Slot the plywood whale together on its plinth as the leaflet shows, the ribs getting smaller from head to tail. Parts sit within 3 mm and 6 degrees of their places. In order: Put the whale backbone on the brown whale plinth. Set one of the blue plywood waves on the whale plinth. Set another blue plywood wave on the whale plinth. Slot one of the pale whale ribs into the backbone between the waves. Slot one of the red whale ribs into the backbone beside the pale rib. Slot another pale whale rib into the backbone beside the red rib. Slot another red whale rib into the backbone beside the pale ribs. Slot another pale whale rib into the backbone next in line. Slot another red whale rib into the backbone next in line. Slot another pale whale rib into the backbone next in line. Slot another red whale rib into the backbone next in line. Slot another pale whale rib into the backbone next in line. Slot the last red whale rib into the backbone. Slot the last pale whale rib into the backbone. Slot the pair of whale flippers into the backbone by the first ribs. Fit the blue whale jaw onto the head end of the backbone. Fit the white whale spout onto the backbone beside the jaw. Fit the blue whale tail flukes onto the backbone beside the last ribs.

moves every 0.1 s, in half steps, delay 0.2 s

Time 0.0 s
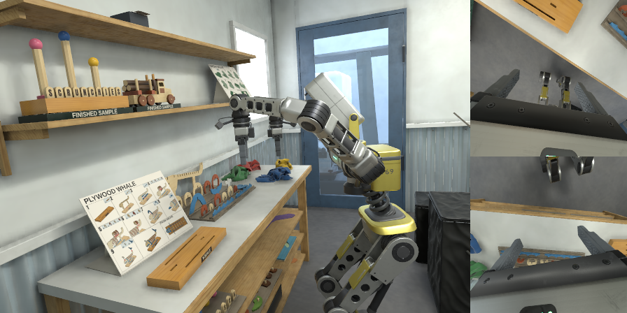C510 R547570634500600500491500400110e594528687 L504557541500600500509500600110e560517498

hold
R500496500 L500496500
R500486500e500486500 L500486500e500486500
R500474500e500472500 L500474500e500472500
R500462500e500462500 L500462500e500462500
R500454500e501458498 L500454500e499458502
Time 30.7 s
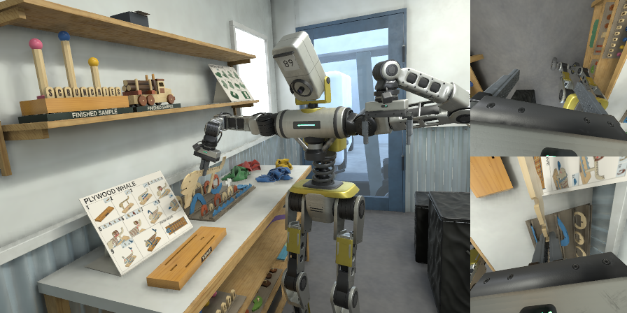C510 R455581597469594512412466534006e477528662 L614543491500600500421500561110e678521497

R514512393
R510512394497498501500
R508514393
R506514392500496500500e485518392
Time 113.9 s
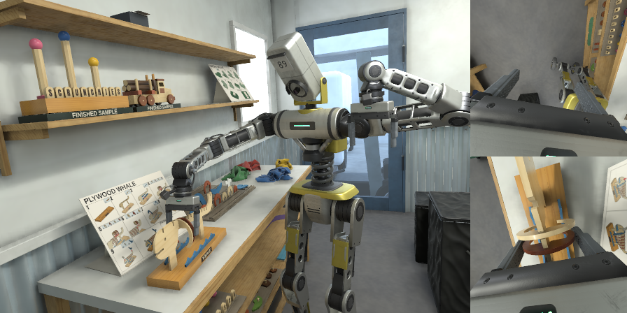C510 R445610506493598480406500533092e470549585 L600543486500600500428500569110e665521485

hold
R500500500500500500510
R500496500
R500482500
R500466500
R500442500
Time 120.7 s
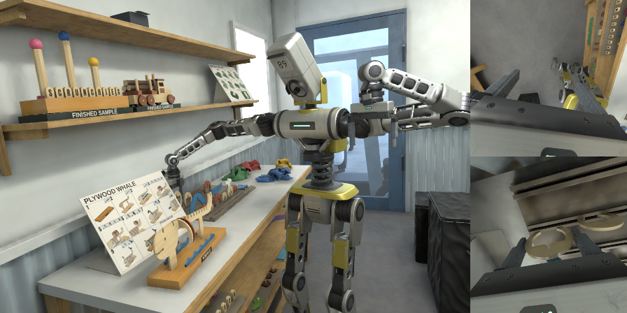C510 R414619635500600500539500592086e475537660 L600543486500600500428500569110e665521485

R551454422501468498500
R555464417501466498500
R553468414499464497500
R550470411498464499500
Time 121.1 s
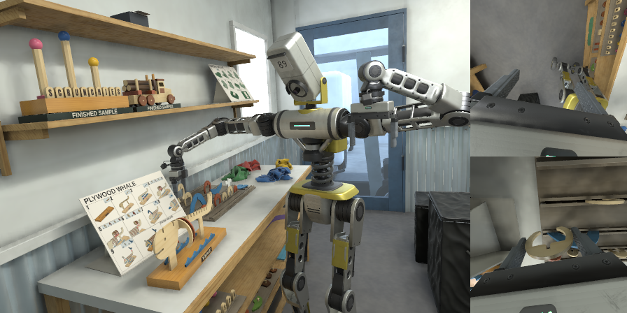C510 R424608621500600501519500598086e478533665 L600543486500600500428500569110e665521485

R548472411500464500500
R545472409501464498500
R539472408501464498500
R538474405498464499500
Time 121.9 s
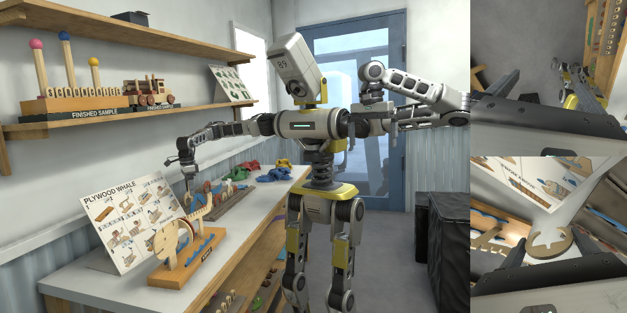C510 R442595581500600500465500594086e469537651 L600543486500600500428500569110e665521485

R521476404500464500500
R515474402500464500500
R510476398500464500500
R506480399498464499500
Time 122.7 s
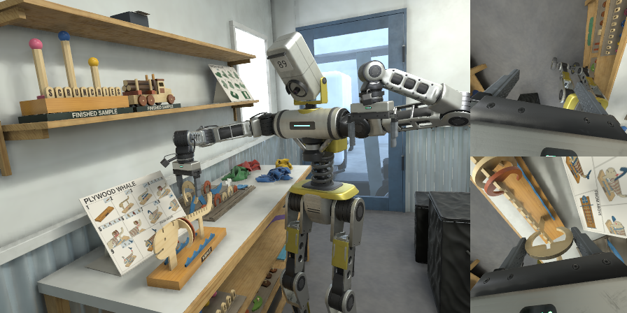C510 R448585538501600501421500562086e461539611 L600543486500600500428500569110e665521485

R489488406499468502500
R491492419497472501500
R493504443498480499500
R494514468500490500500
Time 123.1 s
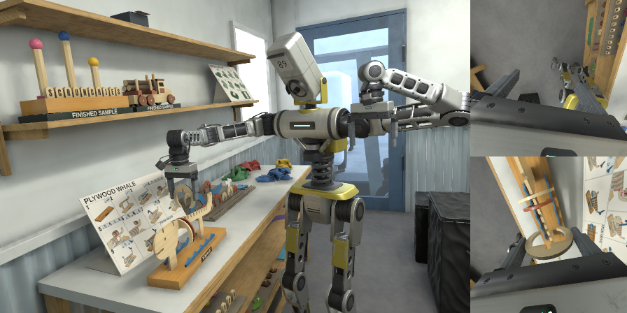C510 R447583517500600501408500540086e467536588 L600543486500600500428500569110e665521485

R496512488499496502500
R499506497
hold
hold
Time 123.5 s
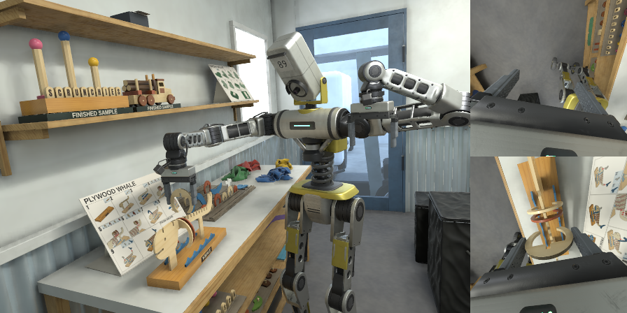C510 R446585511500600500405500533087e472535578 L600543486500600500428500569110e665521485

hold
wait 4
R500512500501500498500
R501526503
R502542501
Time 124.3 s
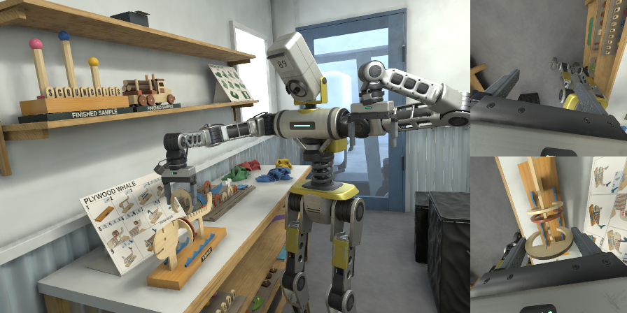C510 R446585511500600500406500533086e472535578 L600543486500600500428500569110e665521485

R500552500
R500558500
R502554501
R502544501
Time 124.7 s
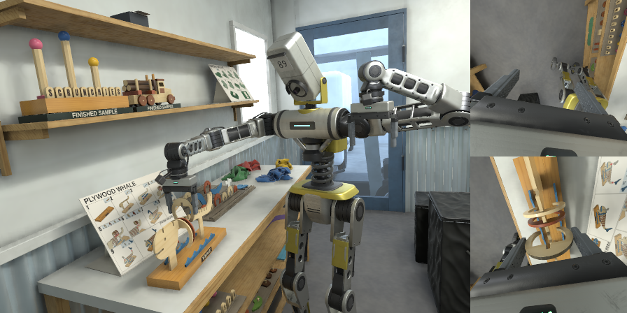C510 R446595511501600501406501533086e472539578 L600543486500600500428500569110e665521485

R500532500
R498526499
R500524500
R500522500
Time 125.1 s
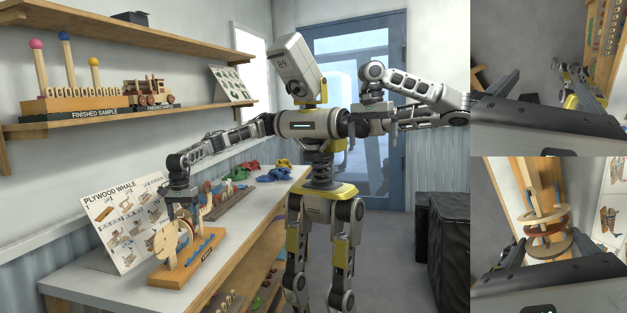C510 R446603511501600501406501533086e473543578 L600543486500600500428500569110e665521485

R500520500
R500520500
R500520500
R500512500
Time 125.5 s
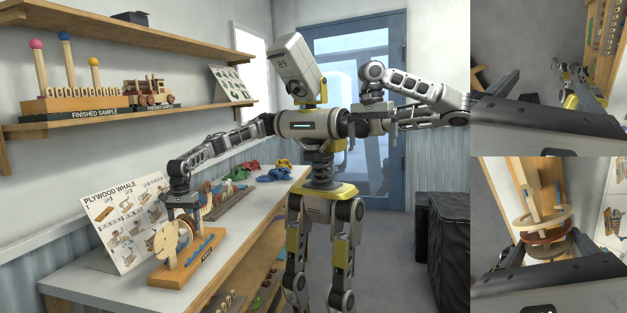C510 R446608511501600501406500533087e474546577 L600543486500600500428500569110e665521485

hold
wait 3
R500502500500502500510
R500498500
R500484500
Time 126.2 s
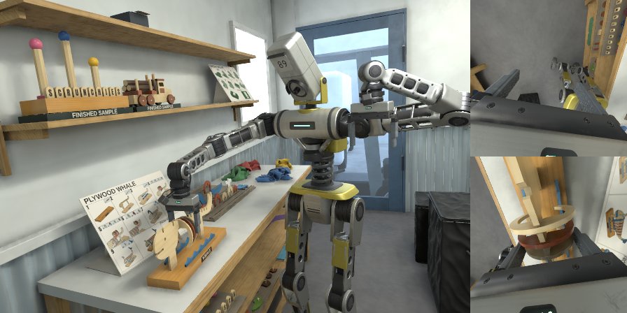C510 R446610511501600501406500533086e474547577 L600543486500600500428500569110e665521485

R500464500
R500442500
R499428508500502500495
R498430537500508500500
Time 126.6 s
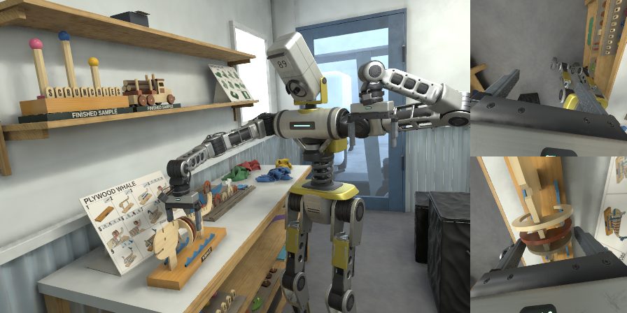C510 R446607511501600500406500533096e473545577 L600543486500600500428500569110e665521485

R500446571501516498500
R500466595501522498500
R499480605500526500500
R500488609500526500500
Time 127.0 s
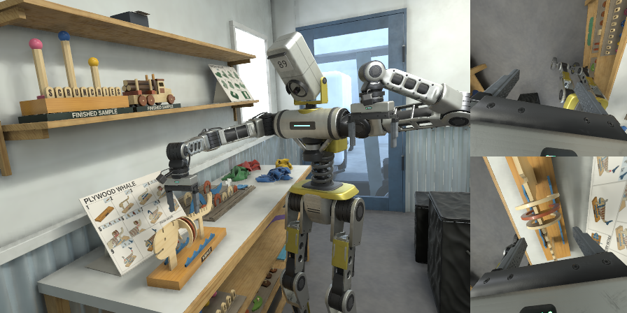C510 R446593519501600500408500539091e467540588 L600543486500600500428500569110e665521485

R501490612501526498500
R501490612501526498500
R500490609501526498500
R502494610501526498500
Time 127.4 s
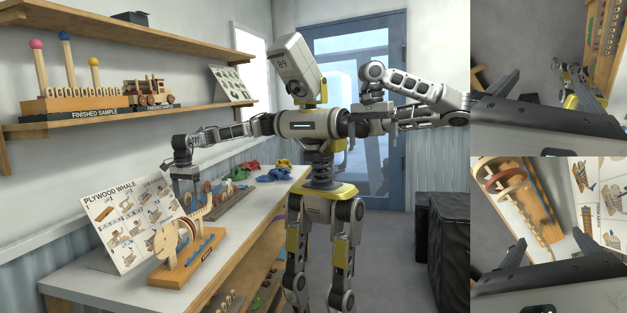C510 R446589542500600500417500556091e461540612 L600543486500600500428500569110e665521485

R500498609503526499500
R499504611503526499500
R500510609501526498500
R500514609500526500500
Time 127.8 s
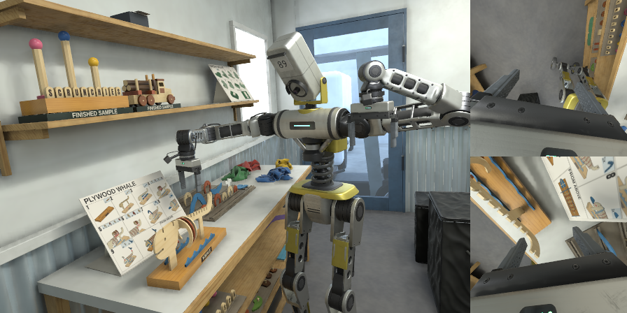C510 R446587566500600500429500571091e463538636 L600543486500600500428500569110e665521485

R500514608500526500500
R500516608500526500500
R500518608503526499500
R500518608503526499500
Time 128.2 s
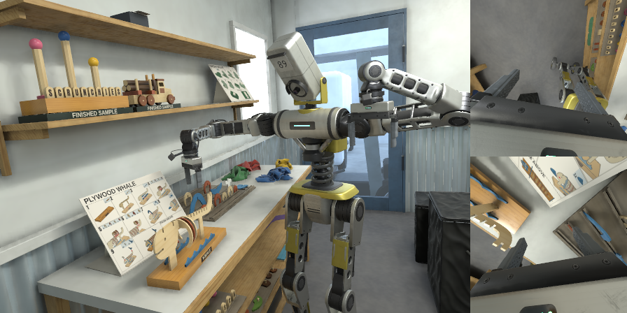C510 R446590589500600500445501583091e472534657 L600543486500600500428500569110e665521485

R499518607500526500500
R500520608500526500500e562474554
R500518608500524500500
R499518607500524500500
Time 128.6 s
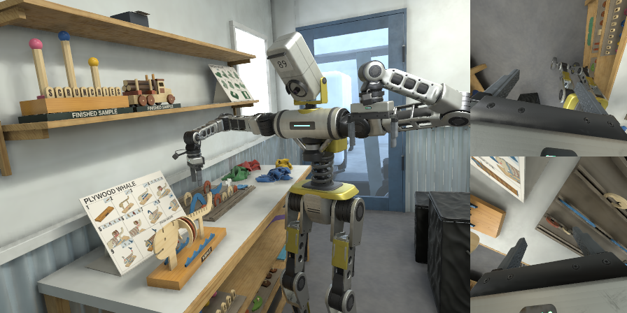C510 R446594613501600500462500593091e485527672 L600543486500600500428500569110e665521485

R500518608502526501500
R500518608502526501500
R498518609500526500500
R499518607500526500500e541492518
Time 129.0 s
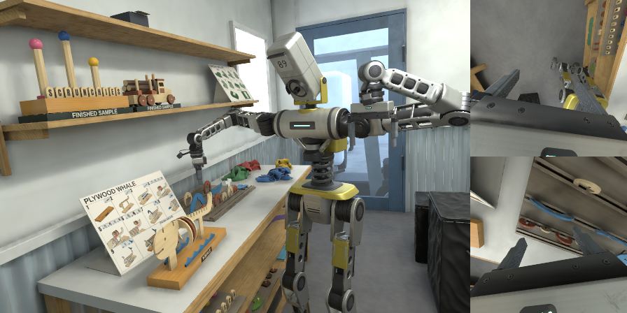C510 R446598636500600500481500598091e498522681 L600543486500600500428500569110e665521485

R500518608500526500500e537500516
R500518608500524500500
R500518608502524501500
R499518607503526499500
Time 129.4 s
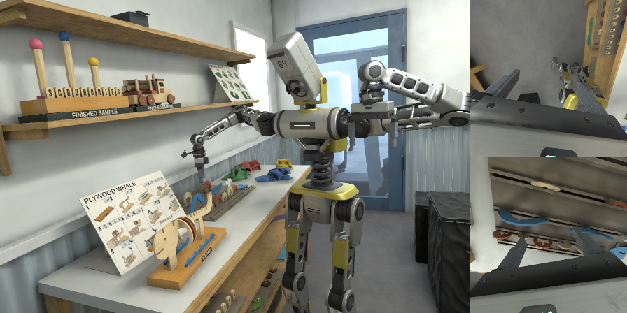C510 R446601660500600499500500600091e508520686 L600543486500600500428500569110e665521485

R499518607500526500500
R499520607500526500500
R501520606502526501500e499522502
R500518595502522501500
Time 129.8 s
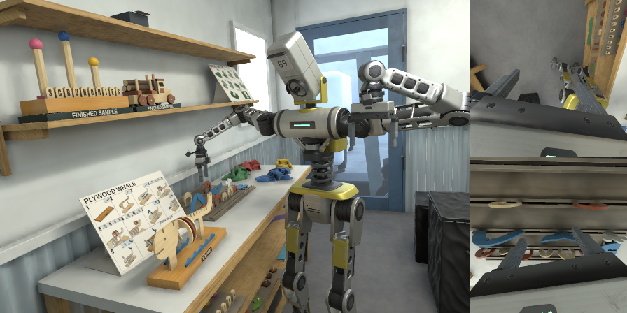C510 R446606683501600500519500598091e511520687 L600543486500600500428500569110e665521485

R500516584502520501500
R498514563502514501500
R499512542500510500500
R499508521
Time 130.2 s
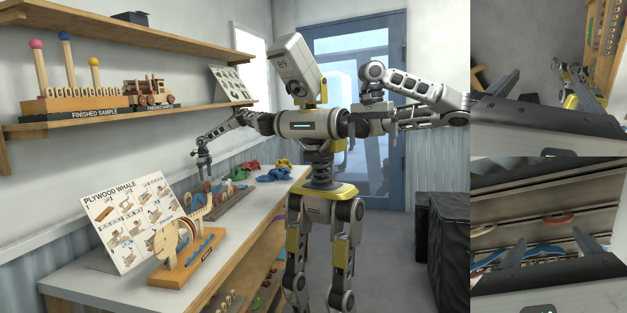C510 R446609704501600500536500593091e509525687 L600543486500600500428500569110e665521485

hold
hold
hold
hold
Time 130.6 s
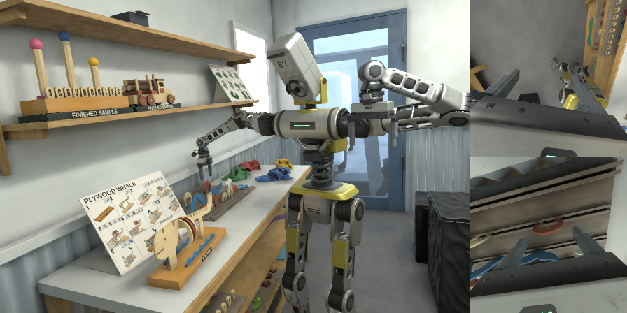C510 R446611710501600500540500592091e507527686 L600543486500600500428500569110e665521485

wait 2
R500510500
R498522499502500501500
R498538499
R498548499
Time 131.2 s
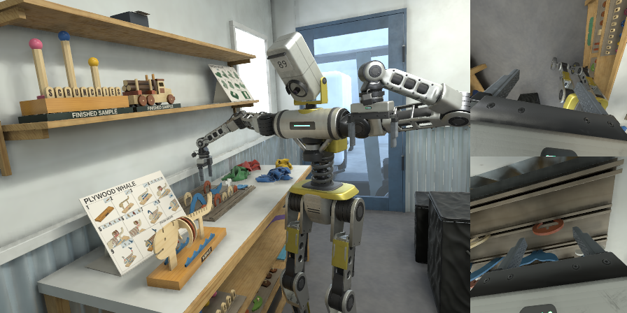C510 R446613710501600500540500592091e507527686 L600543486500600500428500569110e665521485

R498552499
R500552500
R502542501e494526494
R500528500
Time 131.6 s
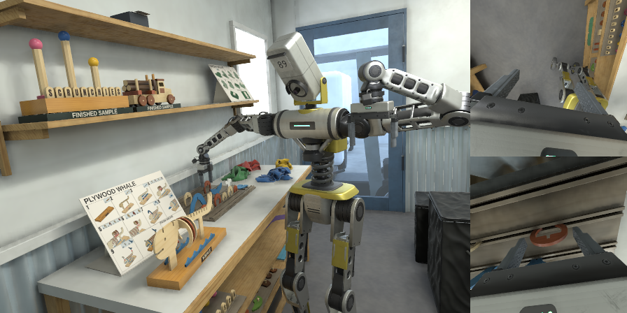C510 R445623710500600501540499592091e503531684 L600543486500600500428500569110e665521485

R500514500
hold
hold
R502500501500500500460
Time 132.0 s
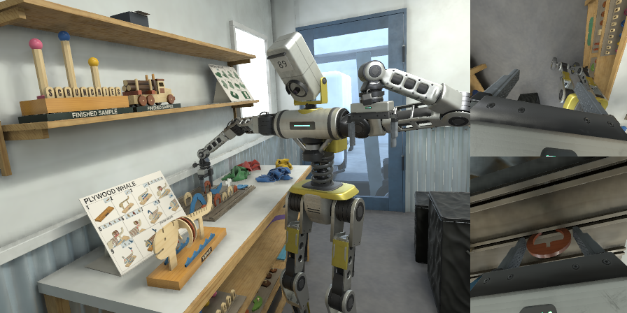C510 R445628710500600501540499592091e501536683 L600543486500600500428500569110e665521485

R502500501500500500460
R500500500500500500460
R500500500500500500490
R500500500500500500490
R500500500500500500490
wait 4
R500484500
R499468496
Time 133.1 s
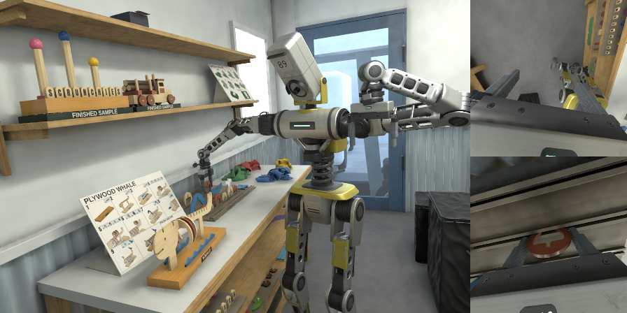C510 R446628710500600501540499592081e501536683 L600543486500600500428500569110e665521485

R502456475500494500500
R500452448500488500500
R501454420500480500500
R500460403498476499500e521466507
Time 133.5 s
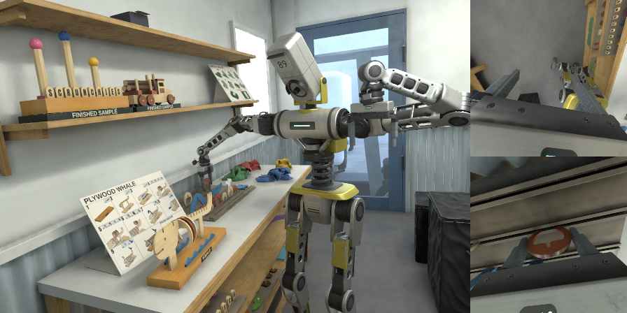C510 R446623708500600501539499592081e504531685 L600543486500600500428500569110e665521485

R500464397498474499500e518472504
R501464395498476499500e510478501
R503464396500476500500e504482499
R503464396500474500500e497486497
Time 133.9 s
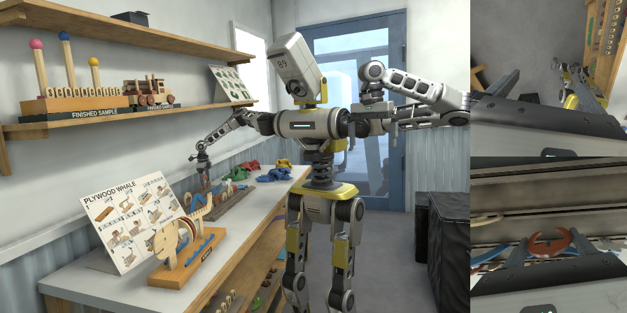C510 R446613688500600501523499597081e508523686 L600543486500600500428500569110e665521485

R503466396499474497500e487492494
R501466395499474497500e480496491
R501470395498474499500e474504489
R501474395500474500500e468510487
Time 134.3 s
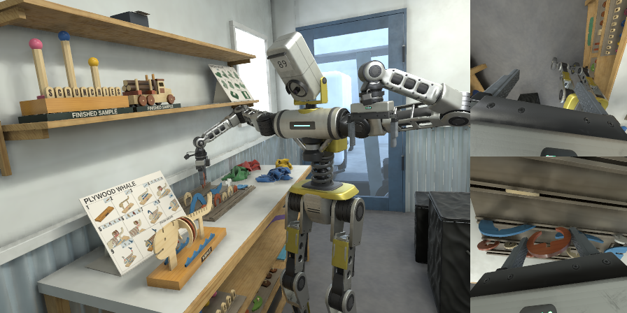C510 R446605666500600501504499600081e508520686 L600543486500600500428500569110e665521485

R500476392500474500500
R500480392498474499500
R501482393498474499500
R502482391498474499500
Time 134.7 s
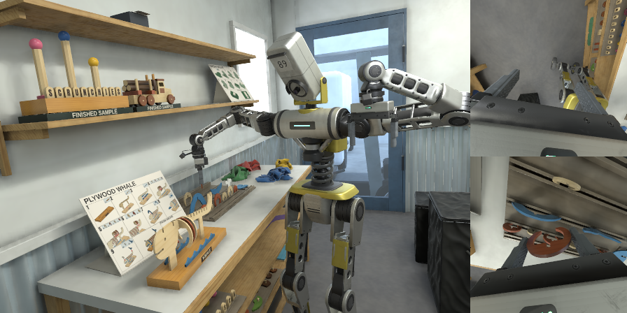C510 R446599643500600501484499599081e501521683 L600543486500600500428500569110e665521485

R502482391500474500500
R500482391500474500500
R500482391500474500500
R501482393500474500500
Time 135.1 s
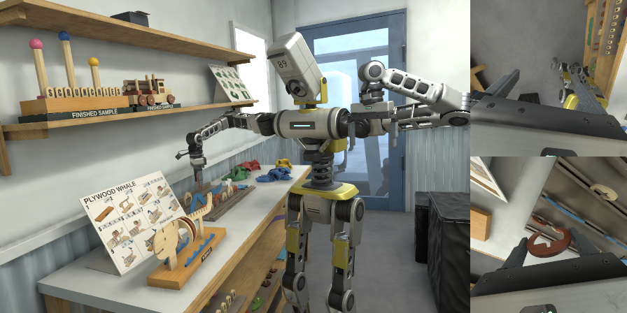C510 R447595619500600501465499594081e489526675 L600543486500600500428500569110e665521485

R501482393500474500500
R501482393498472499500
R500482391498472499500
R502482391500474500500e453518407
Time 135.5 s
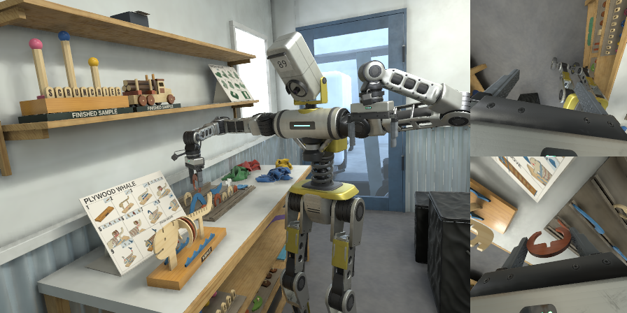C510 R447591596500600501447499585081e475533661 L600543486500600500428500569110e665521485

R502484391500474500500e460508405
R501486393500474500500
R500490392500474500500
R500494391499472502500
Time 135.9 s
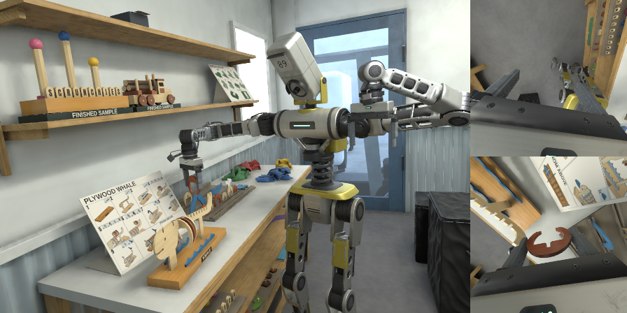C510 R447587572500600501431500572081e465537641 L600543486500600500428500569110e665521485

R501494389499472502500
R502494391500474500500
R502496391498474499500
R501496393497474501500
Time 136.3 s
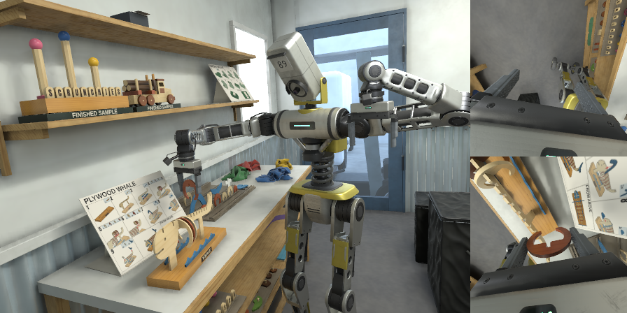C510 R448586548500600501418499557081e461538618 L600543486500600500428500569110e665521485

R501496401499476502500
R501498414499478502500
R499508439498484499500
R499516466498492499500
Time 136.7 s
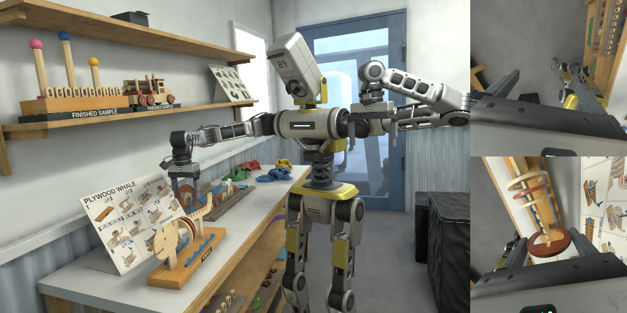C510 R448585525500600502408500540081e464537594 L600543486500600500428500569110e665521485

R498514487
hold
hold
hold
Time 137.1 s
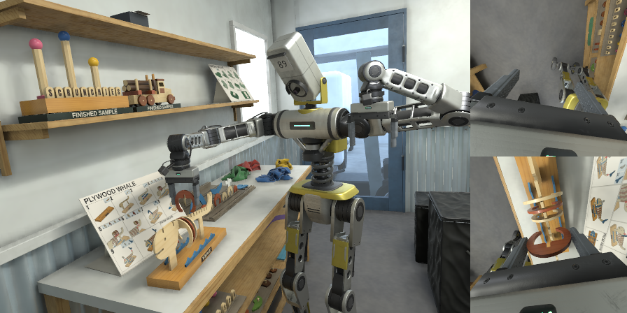C510 R448587516501600501405500533081e468537585 L600543486500600500428500569110e665521485

hold
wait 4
R501514503499500502500
R501532503
R500550500
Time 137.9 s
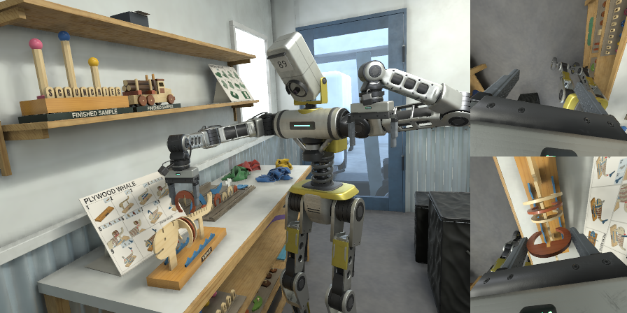C510 R448587516500600501406500533081e468537585 L600543486500600500428500569110e665521485

R501558498
R500554500
R499546502
R500536500
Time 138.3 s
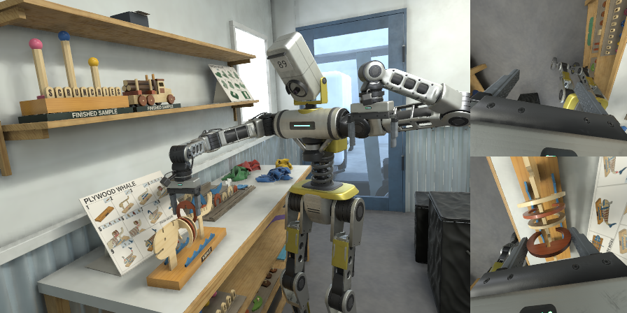C510 R448598516500600501406499533081e468541585 L600543486500600500428500569110e665521485

R500528500
R500524500
R500524500
R500524500
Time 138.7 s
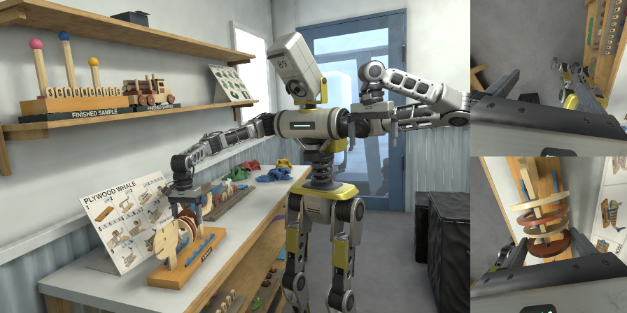C510 R448605517500600501406499533081e469545585 L600543486500600500428500569110e665521485

R500520500
R502512501499498502500
hold
R500502500500500500500
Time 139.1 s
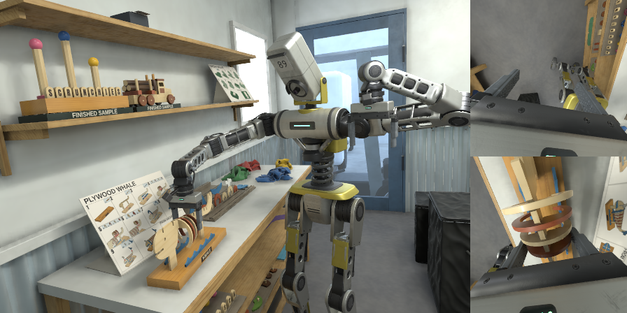C510 R448610517499600501406499533081e470547585 L600543486500600500428500569110e665521485

hold
hold
hold
R500502500500500500510
R500498500
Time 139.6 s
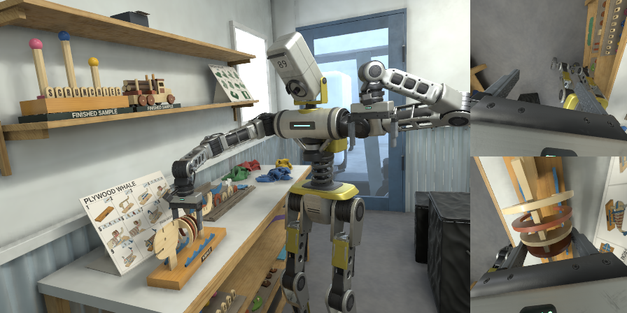C510 R448610517499600500405499533081e470548585 L600543486500600500428500569110e665521485

R500484500
R500464500
R499440502
R497424509500504500495
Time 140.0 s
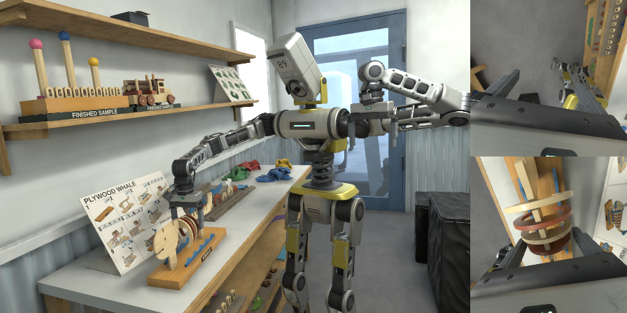C510 R448608516499600500405499532091e470547585 L600543486500600500428500569110e665521485

R492432544500516500500
R486452580500526500500
R481478603501532498500
R481500609501536498500
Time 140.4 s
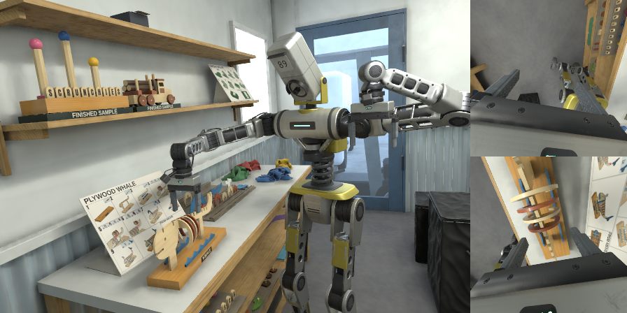C510 R447594523499600500408499540086e466541590 L601543486500600500428500569110e665521485

R483512610501538498500
R483514610501536498500
R481514609500536500500
R481516609500536500500
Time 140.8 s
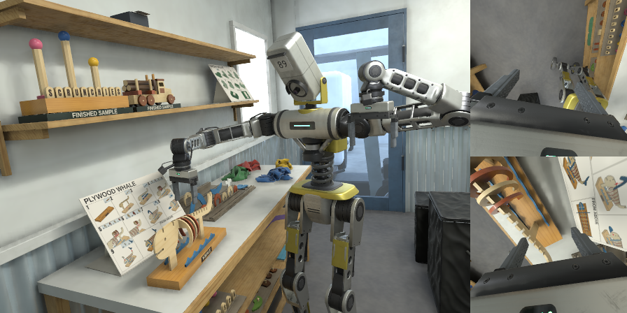C510 R443593546499600500422499563086e461541613 L600543486500600500428500569110e665521485

R481516609501536498500
R481516609501536498500
R479516609500536500500
R481516609500536500500
